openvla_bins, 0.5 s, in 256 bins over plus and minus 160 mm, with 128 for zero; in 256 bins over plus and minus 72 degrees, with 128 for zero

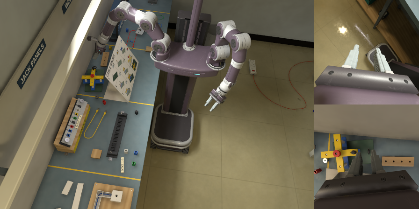R -465 -362 1890, -51 54 67, -13 -82 56, 25. L 346 17 1678, -45 72 52, -58 -68 44, 41. Base. Camera 1553, 6 -57 -82

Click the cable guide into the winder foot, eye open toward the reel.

170 90 62 128 119 120 67 128 128 128 128 128 128 110 128 128 128
